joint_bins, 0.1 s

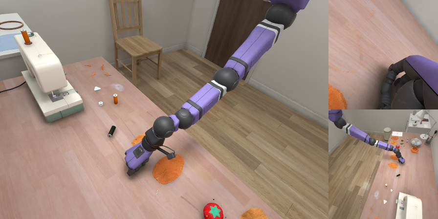R joints 8 52 30 17 -49 -9, 710 -150 -9, -12 -9 -99, 95 -31 -8, 0, tips 16 44 100, 22 51 99, 7 33 70, -8 28 64, -17 31 56. Torso joints 267. Base. Camera 993 117 688, -62 -40 -68, -61 78 10

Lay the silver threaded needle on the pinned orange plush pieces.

127 125 140 133 120 125 0 127 119 133 127 136 132 128 130 135 128 129 134 127 129 133 128 128 128 128
